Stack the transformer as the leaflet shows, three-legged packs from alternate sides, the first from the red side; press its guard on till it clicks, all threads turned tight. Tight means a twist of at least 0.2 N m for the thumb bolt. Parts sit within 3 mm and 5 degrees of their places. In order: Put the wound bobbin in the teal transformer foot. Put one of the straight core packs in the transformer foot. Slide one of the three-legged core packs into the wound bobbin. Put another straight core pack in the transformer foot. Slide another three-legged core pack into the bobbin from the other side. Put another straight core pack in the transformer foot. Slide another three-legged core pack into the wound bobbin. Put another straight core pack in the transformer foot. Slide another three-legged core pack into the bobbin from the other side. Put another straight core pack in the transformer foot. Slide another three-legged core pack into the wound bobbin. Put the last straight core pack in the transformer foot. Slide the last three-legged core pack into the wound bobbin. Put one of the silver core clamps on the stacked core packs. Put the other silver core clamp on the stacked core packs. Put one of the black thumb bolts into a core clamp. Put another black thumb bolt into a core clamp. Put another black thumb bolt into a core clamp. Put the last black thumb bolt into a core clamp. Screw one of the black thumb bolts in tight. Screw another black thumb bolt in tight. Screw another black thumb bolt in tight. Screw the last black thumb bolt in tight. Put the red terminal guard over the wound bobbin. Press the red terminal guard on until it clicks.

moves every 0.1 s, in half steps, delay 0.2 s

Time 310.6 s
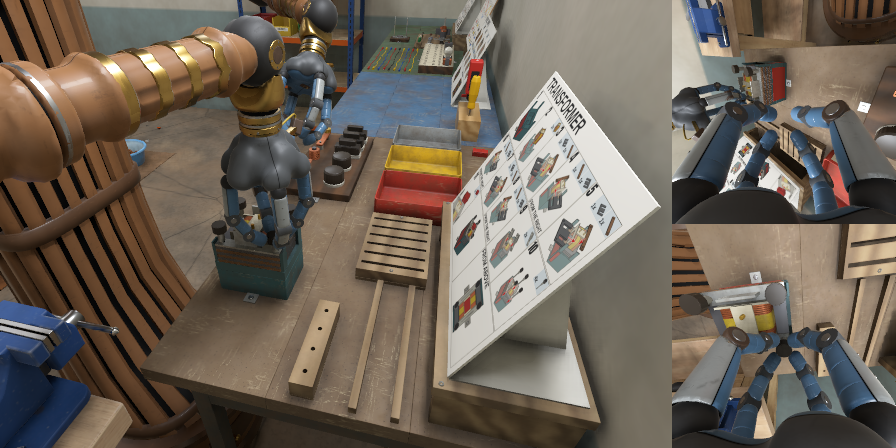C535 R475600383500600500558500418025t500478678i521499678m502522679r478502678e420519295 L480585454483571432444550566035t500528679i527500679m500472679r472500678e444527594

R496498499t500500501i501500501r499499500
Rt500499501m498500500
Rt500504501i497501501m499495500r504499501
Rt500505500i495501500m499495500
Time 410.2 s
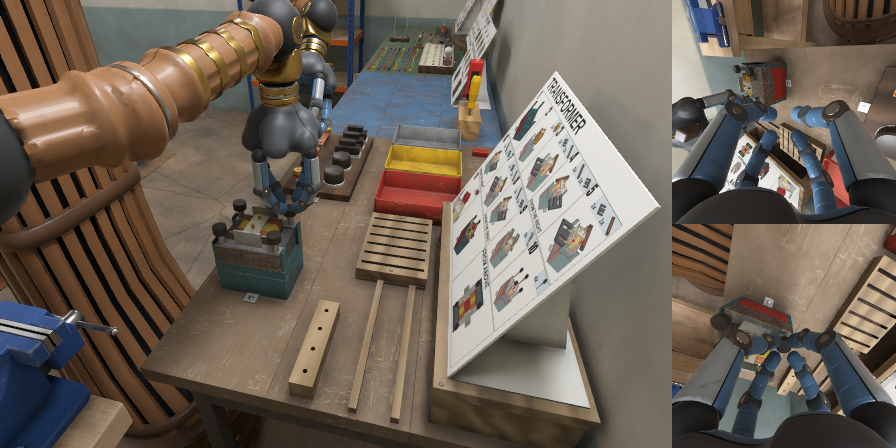C535 R480596402500600500586499449021t500480679i521500679m500521679r480500679e432531310 L480585454483571432444550566035t500528679i527500679m500472679r472500678e444527594

R496498499500402500500e515454493
R496498499502402501500
R498498499502402501500
R498498499500404500500e515458499
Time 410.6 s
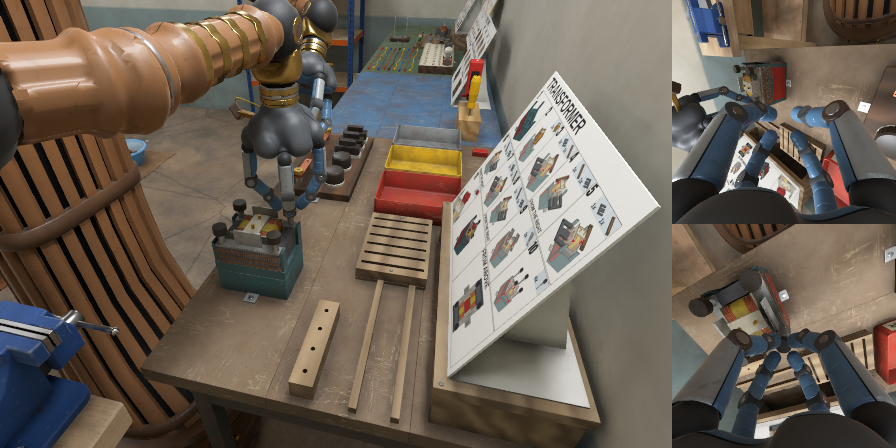C535 R480596402500600500595500531020t500480679i520500679m500520679r480500679e436519308 L480585454483571432444550566035t500528679i527500679m500472679r472500678e444527594

R499498497500406500500
R497498497500406500500
R496498499500406500500e514462503
R496498499500406500500
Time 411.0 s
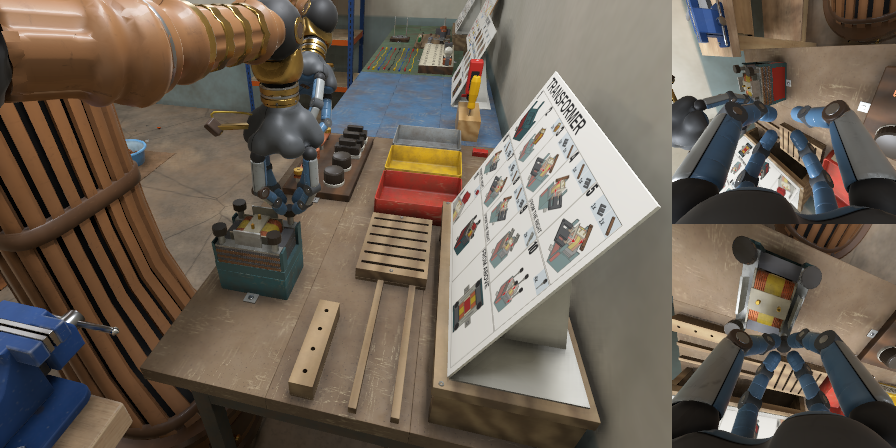C535 R480596402500600500557500582020t500480679i520500679m500520679r480500679e438512308 L480585454483571432444550566035t500528679i527500679m500472679r472500678e444527594

R498498499500406500500
R498498499500406500500e513468506
R496500499500406500500
R496498499500408500500e511468506
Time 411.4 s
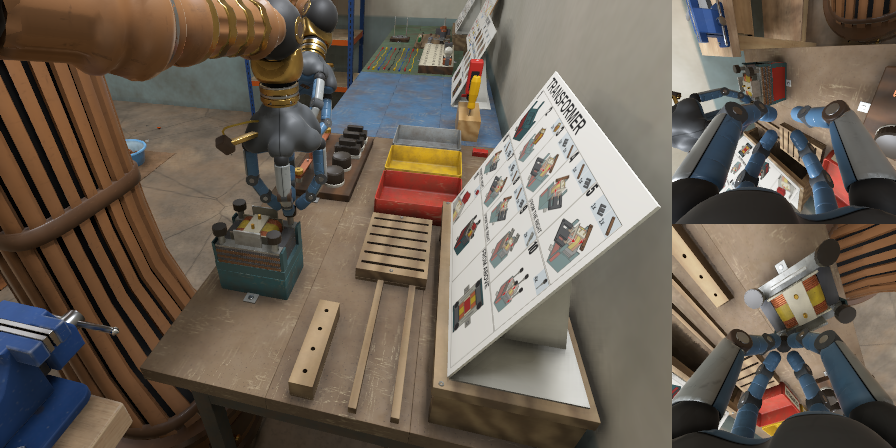C535 R480596402500600500487500599020t500480679i520500679m500520679r480500679e441504308 L480585454483571432444550566035t500528679i527500679m500472679r472500678e444527594

R496498499500408500500
R499498497500406500500
R498498499500406500500e510472508
R496498499500406500500
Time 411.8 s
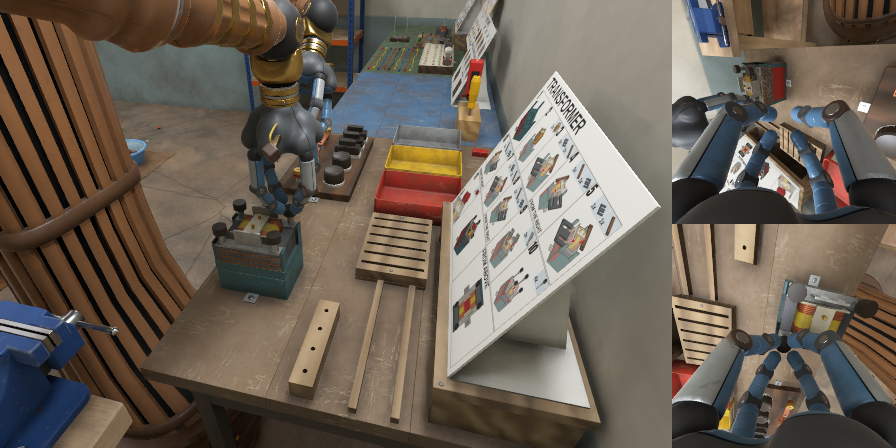C535 R480596402500600500419500559020t500480679i520500679m500520679r480500679e443496309 L480585454483571432444550566035t500528679i527500679m500472679r472500678e444527594

R496500499500408500500t500502500i498500500m500498500r502500500
R499502497500426500500t500502499i497500499m500498499r503500499e506484506
R499506497500454500500t500509495i486500493m500487493r514500493
R496506499501508498500t500503500i496500500m500496500r504500500
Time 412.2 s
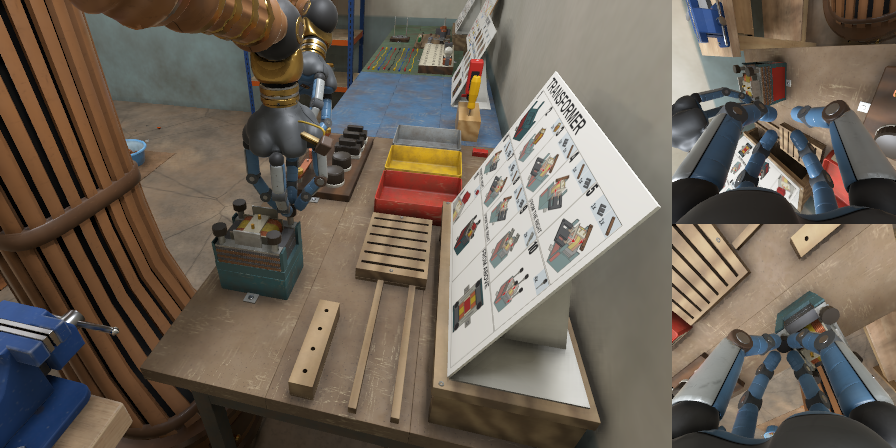C535 R480596402500600499400500496018t500482679i519500679m500519679r481500679e445490311 L480585454483571432444550566035t500528679i527500679m500472679r472500678e444526594

R496504499501562498500t500503499i494500497m500494497r506500497e494522494
R496504499502590501500
R498506499502596501500e493532495
R498504499500598500500
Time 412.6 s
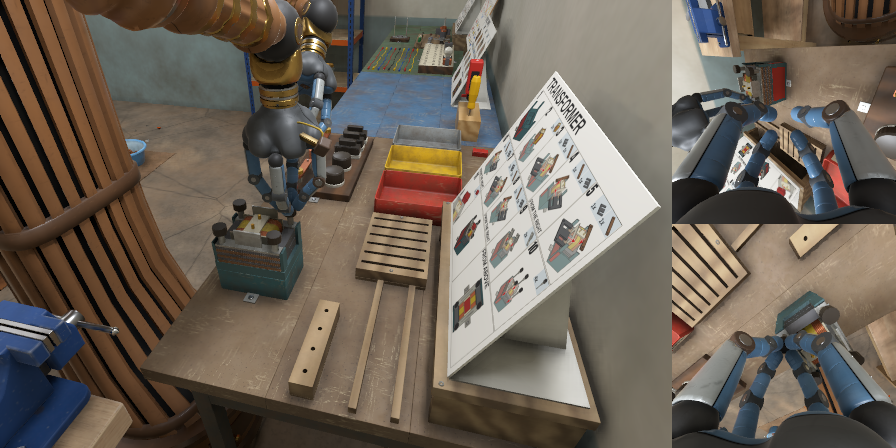C535 R480597402500600500402501519011t500485678i516499678m501515678r484500678e445492310 L480585454483571432444550566035t500528679i527500679m500472679r472500678e444526594

R496504499500598500500
R497506497500596500500e492532497
R498506499500596500500t500502499i494501497m499496498r504500498
R496506499500596500500t500503498i493501496m499495497r505500497
